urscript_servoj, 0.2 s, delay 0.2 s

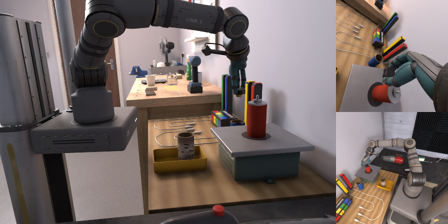R joints 65 57 79 89 -26 56 -55, 527 -20 244, 0 0 -100, 48 88 0, 29, tips 13 19 104, 17 60 105, 3 62 105. Torso joints 560. Base. Camera 334 -767 365, -4 97 -24, 100 2 -5
servoj([1.1359, 0.9877, 1.3767, 1.5517, -0.4580, 0.9847, -0.9573])
rq_move(162)
set_thumb([0.013, 0.019, 0.104])
set_index([0.017, 0.060, 0.105])
set_middle([0.003, 0.062, 0.105])
set_torso([0.560])
set_base([0.000, 0.000, 0.0000])

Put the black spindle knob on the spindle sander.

servoj([0.8959, 1.1247, 1.3150, 1.0583, -0.4764, 1.2896, -1.1601])
rq_move(209)
set_thumb([0.014, 0.035, 0.100])
set_index([0.017, 0.050, 0.103])
set_middle([0.003, 0.055, 0.103])
